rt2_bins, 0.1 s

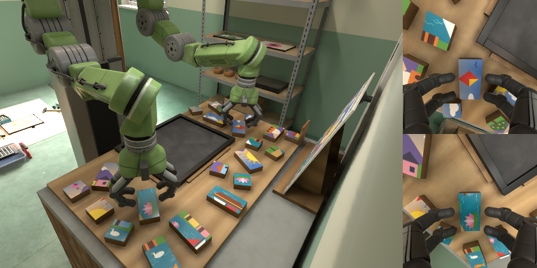R 574 -280 898, 0 0 -100, 58 81 0, 48, tips 18 -32 131, 18 32 130, -18 32 130, -18 -32 130. L 559 166 889, 0 0 -100, -88 -47 0, 48, tips 18 32 131, 18 -32 131, -18 -32 131, -18 32 131. Base. Camera 883 -511 1323, -49 68 -55, 79 61 5

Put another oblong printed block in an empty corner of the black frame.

0 128 128 128 128 128 128 157 128 128 128 128 128 128 128 128 128 128 128 128 128 128 125 127 128 128 157 128 128 128 128 128 128 128 128 128 128 128 128 128 128 128
